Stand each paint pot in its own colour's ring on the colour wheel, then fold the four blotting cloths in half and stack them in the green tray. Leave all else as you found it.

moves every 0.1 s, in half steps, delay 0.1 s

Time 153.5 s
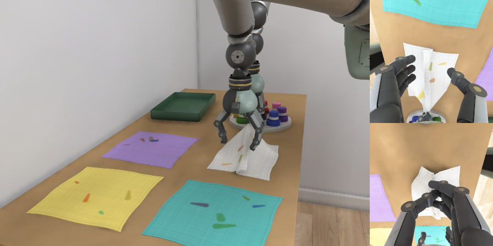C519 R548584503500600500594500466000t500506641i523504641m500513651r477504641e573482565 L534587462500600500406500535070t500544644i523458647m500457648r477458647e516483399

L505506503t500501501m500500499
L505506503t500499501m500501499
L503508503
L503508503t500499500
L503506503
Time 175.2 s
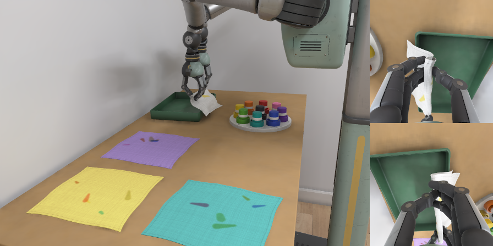C519 R515583635500600500595500470000t500506641i523504641m500513651r477504641e579479649 L505587591500600500405500530000t500507644i523482646m500491649r477482646e505482523

R480518503e478522491 L482514504
R482518504e477512487 L484514503
R486516503e479512488 L485512501
R487512500e482516491 L487510500
R488510502 L492508501
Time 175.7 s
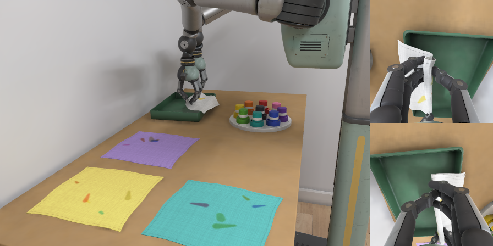C519 R510589636500600500595500470000t500506641i523504641m500513651r477504641e575483647 L500591592500600500405500530000t500507644i523482646m500491649r477482646e506485525

R492510501 L494508500
R494506500 L496506499
R496502499 L497502499
R499500498
L499498498
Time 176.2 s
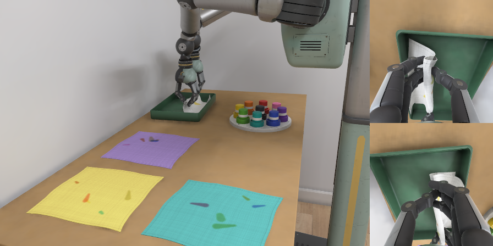C519 R507591637500600500595500470000t500506641i523504641m500513651r477504641e573485646 L499593593500600500405500531000t500507644i523482646m500491649r477482646e506487526

hold
hold
R497500499 L499502496
R494504500 L493504498
R490510501 L488508502
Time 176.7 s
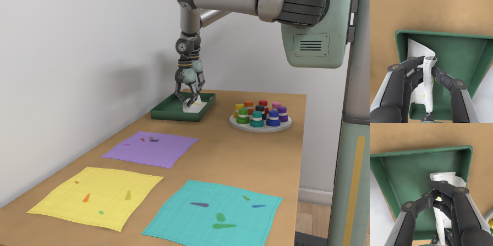C519 R507591637500600500595500470000t500506641i523504641m500513651r477504641e573486646 L498593593500600500405500530000t500507644i523482646m500491649r477482646e506487526

R484512503 L484510503
R480514504 L482512504
R479514505 L480512504
R480516504 L480512504
R480514504 L480512503
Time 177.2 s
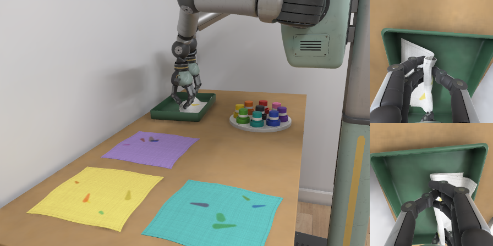C519 R502595639500600500595500470000t500506641i523504641m500513651r477504641e568489643 L493597595500600500405500531000t500507644i523482646m500491649r477482646e508491529

R479512505 L478512503
R476512504 L479512505e510532516
R476512504 L479510505e512536517
R477512506 L478510503e515532518
R479510505e480530479 L480508503e517528520
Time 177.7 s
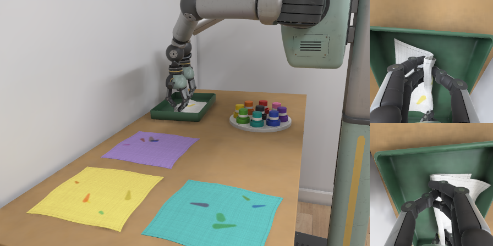C519 R495599641500600500595500470000t500506641i523504641m500513651r477504641e562493637 L487600597500600500405500530000t500507644i523482646m500491649r477482646e510497532

R482508504 L484508503e517530520
R487504504 L486502503e516522516
R490502501 L491502499e513516515
L497500497e510510509
hold
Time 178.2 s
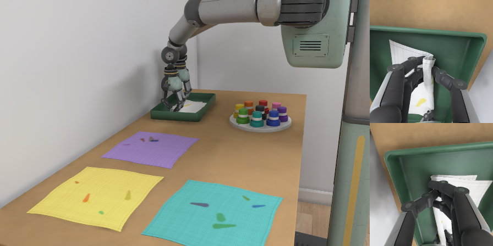C519 R491602642500600500595500470000t500507640i523504641m500514651r477504641e559497634 L482602598500600500405500530000t500507644i523482646m500491649r477482646e513501534

hold
R501496497
L501498496
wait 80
Rt500516488m500474489 Lt500508500i500505500m500496497r500505500
Rt500503496i500505502m500481491r500505502 Lt500513500i500502500m500492497r500501500
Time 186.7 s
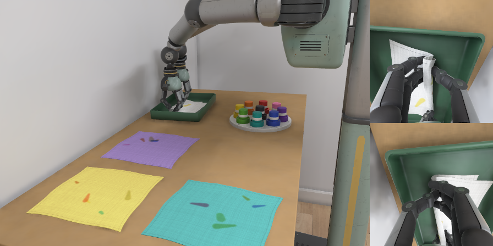C519 R491602642500600500595500470000t500508640i523503641m500514651r477504641e559497634 L482602599500600500405500531000t500507644i523482646m500490648r477483646e513501534

Rt500482503i500513504m500498495r500513504 Lt500519500i500497500m500487497r500497500
Rt500476504i500516505m500510498r500516505 Lt500516501i500492500m500487500r500492500
Rt500473505i500516505m500509498r500513504 Lt500508500m500492501
Ri500512503m500507499r500507502 Lt500503500m500497501r500496500
Ri500504500
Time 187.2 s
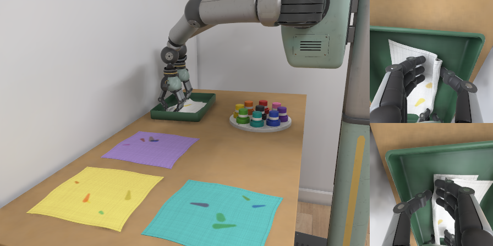C519 R491602642500600500595500470018t500485644i523520647m500520648r477519646e559497634 L482602598500600500405500531030t500525645i523478646m500477646r477478646e513501534

Ri500500499m500500499
Rt500498500
Ri500499500
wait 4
L504498494
hold
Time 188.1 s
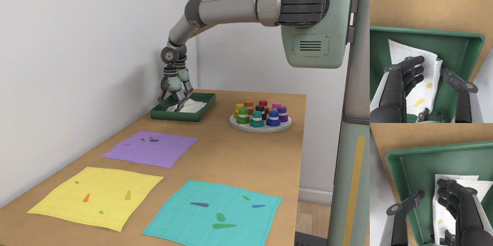C519 R491602642500600500595500470026t500477645i523521646m500521647r477521647e559497634 L482602599500600500405500531031t500525645i523477646m500477646r477477647e513501534

L502498493
hold
hold
R501494497 L497496499
R501488497 L492492501
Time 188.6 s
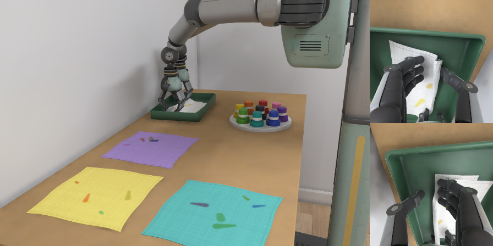C519 R491602642500600500595500470026t500477645i523521646m500521647r477521647e559497634 L482602598500600500405500530031t500525645i523477646m500477646r477477647e513501534

R499480498 L487488500
R499476498 L485482499
R499474498 L489476499
R501474497 L493472498500498500500
R503474497 L497470497
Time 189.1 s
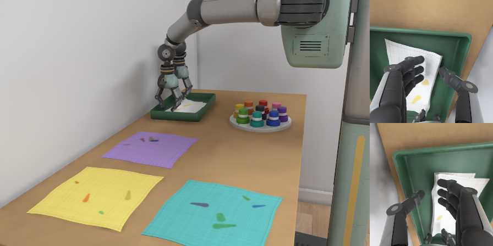C519 R490596643500600500595500470026t500477645i523521646m500521647r477521647e559494634 L479598600500600500405500530031t500525645i523477646m500477646r477477647e515500536

R503474497 L501470496
R503474497 L501470496
R503476497 L500470494
R501480497 L503478495
R501484497 L501484496
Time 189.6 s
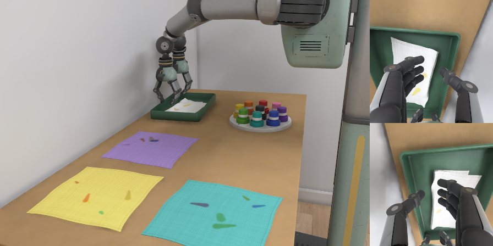C519 R490590642500600500595500470026t500477645i523521646m500521647r477521647e560490635 L478591600500600500405500530031t500525645i523477646m500477646r477477647e514496536

L501490496
hold
hold
hold
hold
R512500492
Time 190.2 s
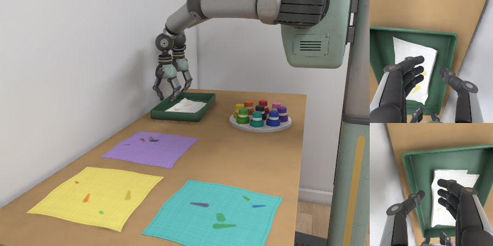C519 R490589642500600500595500470026t500477645i523521646m500521647r477521647e560490635 L477589600500600500405500530031t500525645i523477646m500477646r477477647e515495536

R523502486
R533504478
R541508471 L504498494
R546510468
R546508468
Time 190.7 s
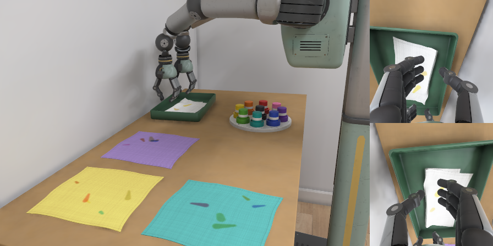C519 R498591638500600500595500470026t500477645i523521646m500521647r477521647e567489642 L478589600500600500405500530031t500525645i523477646m500477646r477477647e515495536

R546512468
R545518470
R538528475
R528536482
R515534489
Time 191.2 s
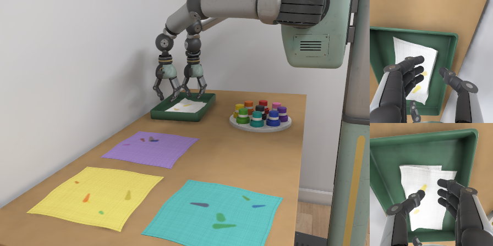C519 R509597631500600500595500470026t500477645i523521646m500521647r477521647e573492647 L478589600500600500405500530031t500525645i523477646m500477646r477477647e515495536

R504524494
R501512497
hold
R501498497
hold
hold
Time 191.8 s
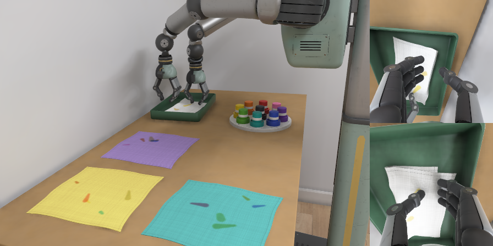C519 R510602630500600500595500470026t500477645i523521646m500521647r477521647e573494647 L478589600500600500405500530031t500525645i523477646m500477646r477477647e515495536

hold
R501500497
hold
hold
R501498497
R501500497
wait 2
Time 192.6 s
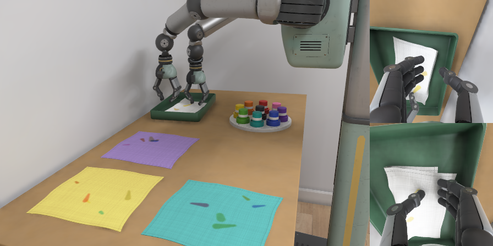C519 R510602630500600500595500470026t500477645i523521646m500521647r477521647e573494647 L478589600500600500405500530031t500525645i523477646m500477646r477477647e515495536

hold
R499498498
R497498499
R496500501
R494500502
R494500502
R494498502
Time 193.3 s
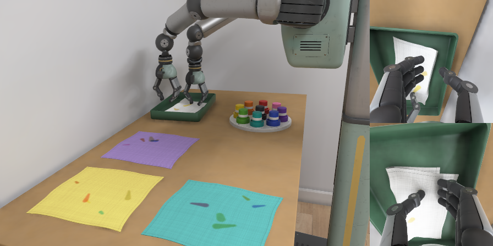C519 R508603631500600500595500470026t500477645i523521646m500521647r477521647e571495646 L478589600500600500405500530031t500525645i523477646m500477646r477477647e515495536

R495500504
R495500504
R494500502
R492500503
R494500502
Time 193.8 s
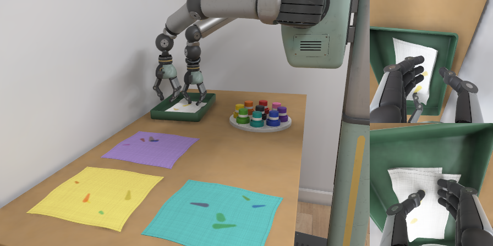C519 R507603632500600500595500470026t500477645i523521646m500521647r477521647e570495645 L478589600500600500405500530031t500525645i523477646m500477646r477477647e515495536

R494498502
hold
hold
hold
R502486499 L504492492t500502500i500498500m500498500r500497500
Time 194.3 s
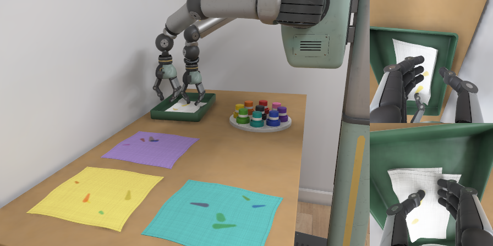C519 R505603633500600500595500470026t500477645i523521646m500521647r477521647e570495645 L478589600500600500405500530031t500525645i523477646m500477646r477477647e515495536

R501472497 L503484491500502500500t500506500i500494500m500494500r500494500
R501464497 L504474486t500509500i500491500m500491500r500491500
R501466497500502500500 L507470483t500511500i500489500m500489500r500489500
R501466497500512500500 L506466473t500512500i500489500m500489500r500489500
R505466496500524500500 L504466463500502500500t500512500i500489500m500489500r500488500
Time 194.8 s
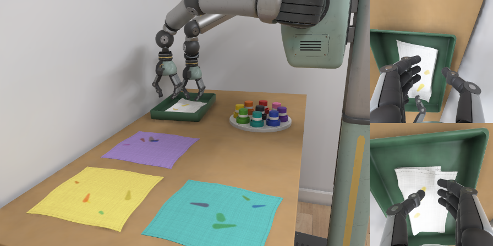C519 R505596633500600500595500469026t500477645i523521646m500521647r477521647e571491646 L478584598500600500405500531050t500534645i523467646m500467646r477467647e510489531

R506466498500530500500 L500472449i500492500r500492500
R506468498500530500500 L500482439500502500500
R506480498502530499500 L498490431
R508492497502530499500 L495494430499502498500
R508498497500530500500 L495496430499504498500
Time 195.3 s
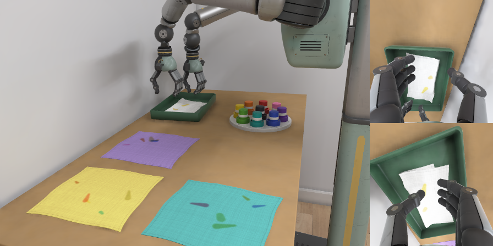C519 R507589633500600500583500444026t500477645i523521646m500521647r477521647e574490648 L478579583499600500405499532069t500544645i523458647m500458646r477458647e499482513

R508498499500530500500 L496496432
R508498499500530500500 L495496430500502500500
R509498497500530500500 L495498430500502500500
R509498497500530500500 L496498432500502500500e485486444
R510498499500530500500 L495496430499502498500e488488445
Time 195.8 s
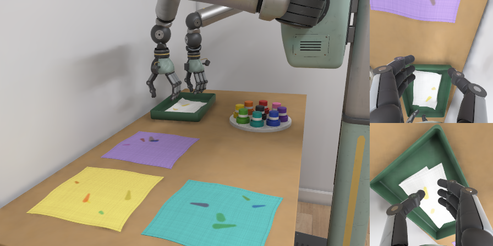C519 R508589633500600500564500423026t500477645i523521646m500521647r477521647e576492649 L476578565500600500406499535069t500544645i523458646m500458646r477458647e492478495

R511498501500530500500e499490498 L493496430499502498500
R512498498502528499500e499484498 L493498430500502500500
R509498497502528499500e500494500 L496496432500504500500
R510500499500530500500e500500500 L496496432
R511498501500530500500e503508503 L494496432498502501500
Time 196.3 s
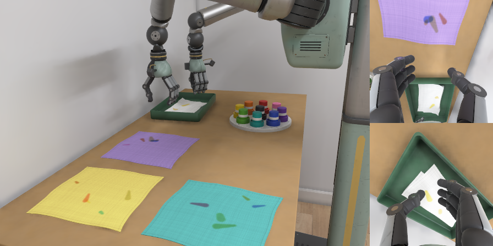C519 R511589633500600500540500409026t500477645i523521646m500521647r477521647e577490650 L474578547500600501407500537069t500544645i523457646m500458646r477457647e490476478

R511498501500530500500e503510503 L494496432
R510498499500530500500e503508503 L497496434500502500500
R510498499500530500500e500504500 L496498432
R510498499500530500500e503496501 L496496432500502500500
R508498499500530500500e497490497 L497496434500504500500
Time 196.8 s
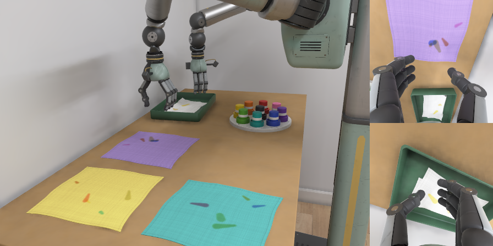C519 R513589633500600500513500401026t500477645i523521646m500521647r477521647e579491651 L472577529500600500408499538069t500544645i523457646m500458646r477457647e491475461

R508498499500528500500e500494500 L497498440
R508498499500528500500e500502500 L495496449
R508500499500530500500e500504500 L498498456
R506498500500530500500e497506499 L499498465497502499500
R506498500500530500500 L500496475
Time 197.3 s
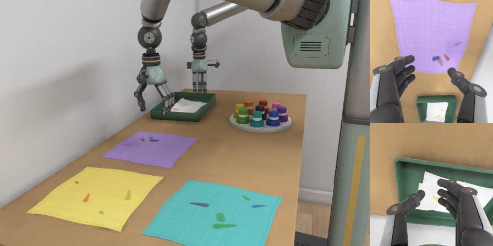C519 R515589633500600500485500401026t500477645i523521646m500521647r477521647e580490652 L471577515500600500408500540069t500544645i523457646m500458646r477457647e493475450

R506498500500528500500 L501496483
R504500501500516500500 L501498491
hold
R502498499 L502500499
hold
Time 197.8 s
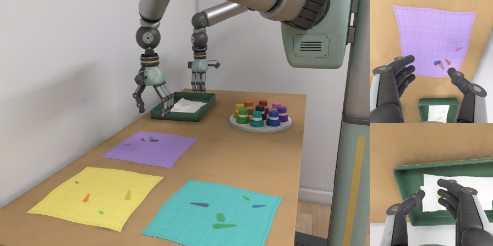C519 R515589634501600500470500405026t500477645i523521646m500521647r477521647e581491652 L471577512500600500409500541069t500544645i523457646m500458646r477457647e494475448

hold
hold
L503498501
R503498501
L501498502
hold
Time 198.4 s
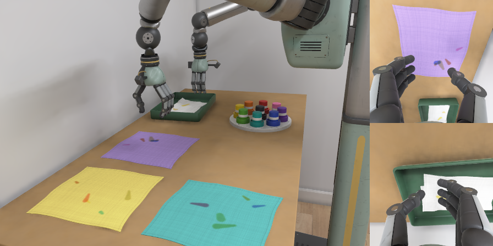C519 R515589634500600500470500405026t500477645i523521646m500521647r477521647e581491653 L470577512500600500409500541069t500544645i523457646m500458646r477457647e494475448

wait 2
Rt500498501i500503501m500502501r500503501
Rt500486504i500520504m500514503r500520504
Rt500472505i500550500m500532504r500543502
Rt500458501i500562491m500544500r500566488
Rt500461497i500558480m500539496r500559480
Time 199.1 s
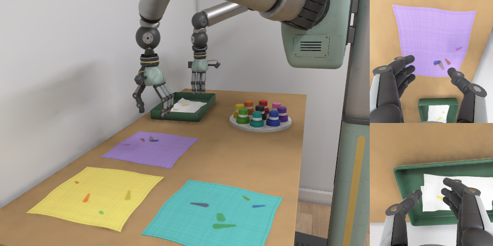C519 R515589634500600500470500405064t500460650i523554651m500542651r477551651e581491653 L470577512500600500409500541069t500544645i523457646m500458646r477457647e494475448

Rr500532486
Rt500484496i500518487r500513491
Rt500491497r500509493
Rr500507494
R504500499t500505499m500497500
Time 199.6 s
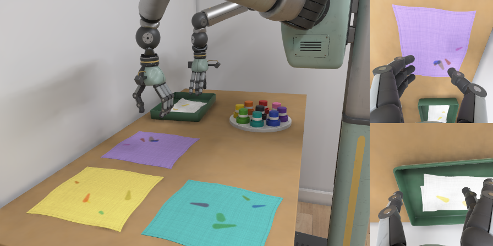C519 R515589634500600500470500405126t500427646i523601630m500573647r477600631e581491652 L470577512500600500409500541069t500544645i523457646m500458646r477457647e494475448

Rt500510500m500493500
R503502497t500511500m500490500
Rt500509500m500490500
R501502496t500508500m500490500
R501504496m500490500
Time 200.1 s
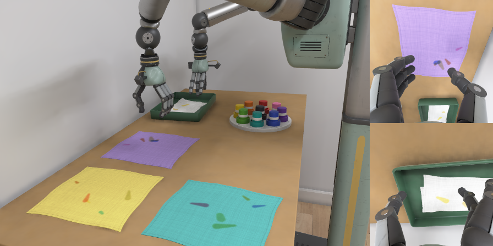C519 R516590633501600500470500405105t500438646i523602629m500561647r477602629e581491652 L470577512500600500409500541069t500544645i523457646m500458646r477457647e494475448

R503504495t500505499m500489500
R503504497t500505499m500489500
R503502497t500507499m500489500
R503502495t500508500m500489500
R503504495t500508500m500488500
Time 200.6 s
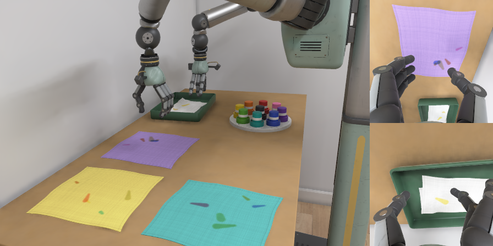C519 R516591632500600500470500405081t500447645i523602629m500545647r477602629e581492652 L470577512500600500409500541069t500544645i523457646m500458646r477457647e494475448

R503504495t500508500m500488500
R503504497t500509500m500488500
R503504497t500509500m500495500
R503502495t500509500m500495500
R503502495t500509500
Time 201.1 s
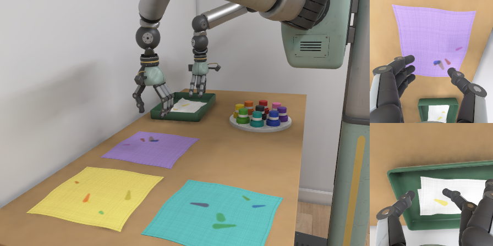C519 R516593631500600500470500405055t500458645i523602629m500531647r477602629e580493652 L470577512500600500409500541069t500544645i523457646m500458646r477457647e494475448

R503504495t500510500
Rt500502500m500495499r500500501
R501502497t500505499i500497503m500490498r500497503
R501502496t500502500i500501500m500501500r500499500
R503504495t500502500m500502500
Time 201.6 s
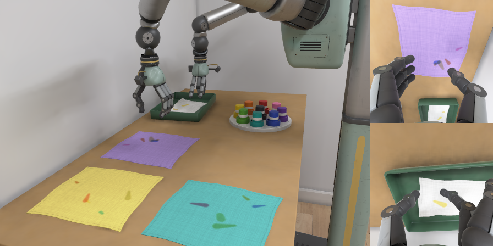C519 R516594630501600500470500405038t500467645i523602630m500523646r477601631e580494652 L470577512500600500409500541069t500544645i523457646m500458646r477457647e494475448

R503504495t500503500m500505501r500503497
R503506497r500502498
R504512499
R502516499m500501500
R502514499r500502498
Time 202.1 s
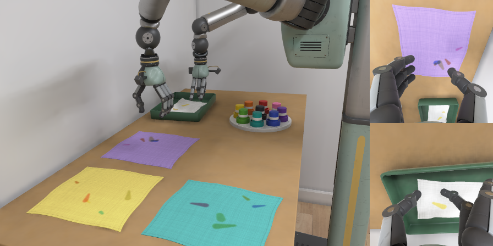C519 R516596630501600500470500405040t500470645i523601630m500527647r477598633e579495652 L470577512500600500409500541069t500544645i523457646m500458646r477457647e494475448

R502512499
R502512499
R502512499r500503498
R502514499
R502514499r500504497
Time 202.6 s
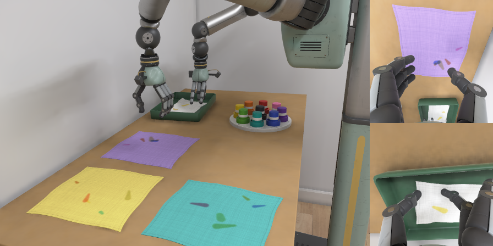C519 R516600630500600500470500405040t500470645i523601630m500528647r477597634e578497651 L470577512500600500409500541069t500544645i523457646m500458646r477457647e494475448

R504512499r500505496
R502508499
R502504499
hold
hold
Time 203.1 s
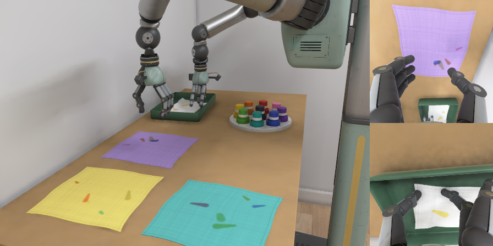C519 R516603630501600500470500405040t500470645i523601630m500528647r477603629e578499651 L470577512500600500409500541069t500544645i523457646m500458646r477457647e494475448

hold
R503500501
R503502501
R502504499
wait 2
R503504501
hold
R504502501502502499500m500501501
